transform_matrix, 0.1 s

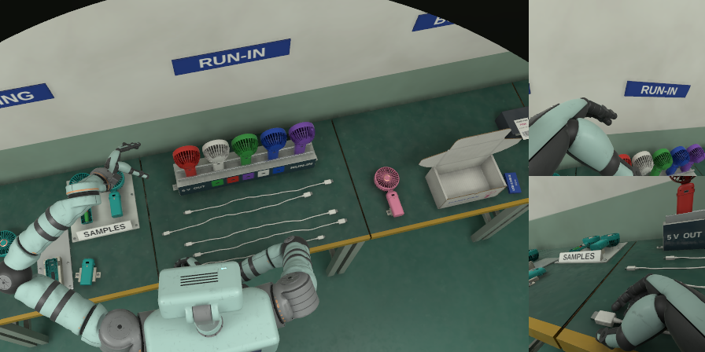R 291 103 12, -2 82 -58, 100 2 -1, 18, tips 13 18 105, 13 60 106, 5 37 63. L 459 98 598, 8 -80 -59, -99 -12 1, 81, tips 13 10 103, 18 -89 104, 3 -89 105. Base. Camera -215 -59 1894, 39 -11 -91, -23 -97 2
right matrix: -0.001 1.000 -0.019 0.291 0.577 0.016 0.817 0.103 0.817 -0.010 -0.577 0.012; gripper: 0.018; thumb: 0.013 0.018 0.105; index: 0.013 0.060 0.106; middle: 0.005 0.037 0.063
left matrix: 0.080 -0.993 0.085 0.459 -0.585 -0.116 -0.803 0.098 0.807 0.015 -0.590 0.598; gripper: 0.081; thumb: 0.013 0.010 0.103; index: 0.018 -0.089 0.104; middle: 0.003 -0.089 0.105
base: 0.000 0.000 0.000

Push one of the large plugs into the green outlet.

right matrix: -0.001 1.000 -0.019 0.291 0.577 0.016 0.817 0.102 0.817 -0.010 -0.577 0.011; index: 0.013 0.061 0.105
left matrix: 0.080 -0.993 0.085 0.459 -0.586 -0.116 -0.802 0.098 0.807 0.014 -0.591 0.598
